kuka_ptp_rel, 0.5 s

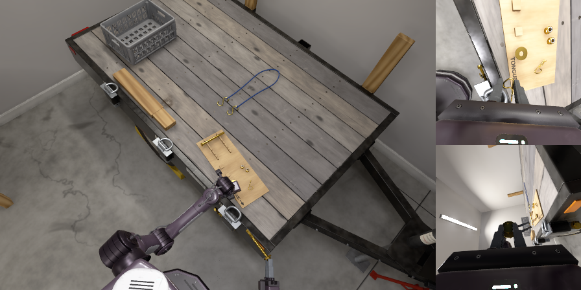R joints 6 58 -56 100 28 30 147, 491 -147 889, 70 70 13, -2 19 -98, 18. L joints 20 0 -3 87 -1 -91 73, 600 201 829, 27 0 -96, 90 -37 25, 23. Torso joints 720. Base. Camera 170 -89 2246, 35 33 -88, 74 -68 4

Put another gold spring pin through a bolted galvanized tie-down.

R: PTP_REL {A1 2.17, A2 0.16, A3 -6.23, A4 4.12, A5 -13.47, A6 -13.81, A7 -0.66}
R: GRIP(0.5)
L: PTP_REL {A1 -27.53, A2 3.86, A3 3.20, A4 25.33, A5 -10.53, A6 30.78, A7 -10.83}
L: GRIP(0.0)
